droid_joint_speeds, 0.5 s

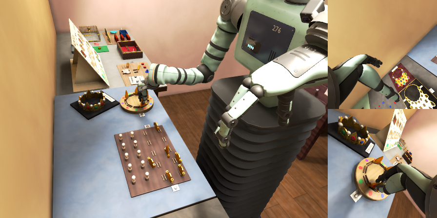R joints 9 8 -14 106 29 -145 143, 383 -277 56, 3 1 -100, 17 -98 -1, 4, tips 13 31 105, 21 46 106, 5 49 105. L joints 85 104 -60 114 119 -85 60, 420 373 461, 0 0 -100, -100 0 0, 81, tips 13 10 103, 18 -89 104, 3 -90 105. Torso joints 387. Base. Camera 615 533 651, -31 -73 -61, -94 34 6

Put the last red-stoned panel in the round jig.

[0.01, -0.10, 0.07, 0.10, -0.01, -0.15, -0.06, 0.72, 0.000, -0.017, 0.000, -0.002, 0.020, -0.002, 0.000, 0.013, 0.000, 0.00, 0.00, 0.00, 0.00, 0.00, 0.00, 0.00, 0.00, 0.000, 0.000, 0.000, 0.000, 0.000, 0.000, 0.000, 0.000, 0.000, 0.000, 0.000, 0.000, 0.000]
